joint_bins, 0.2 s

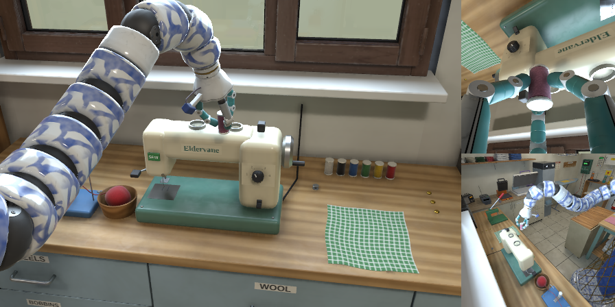R joints 21 19 -36 15 -42 -36 -60, 867 89 339, 35 12 -93, 17 97 19, 24, tips 0 -19 146, 19 10 146, -17 10 146. Torso joints 742. Camera 294 -733 796, 51 71 -48, 81 -59 -1

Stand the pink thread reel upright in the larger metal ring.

112 134 138 124 150 129 149 17 128 128 128 128 128 128 128 128 128 128
